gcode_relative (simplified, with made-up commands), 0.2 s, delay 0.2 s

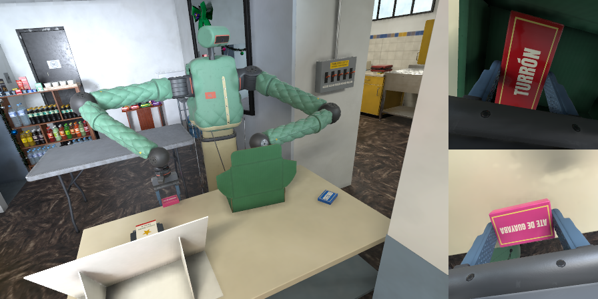R 702 -336 59, 15 4 -99, 23 -97 -1, 74. L 715 105 62, 15 1 -99, 5 -100 -1, 59. Base. Camera 1653 -170 676, -91 10 -39, 16 98 -10

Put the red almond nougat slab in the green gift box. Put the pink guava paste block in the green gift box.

T1 G91 G1 X0.0 Y0.0 Z0.0 A0.0 B0.0 C0.0 S64.4
T2 G91 G1 X0.7 Y0.1 Z-7.9 A0.1 B0.2 C0.1 S69.4
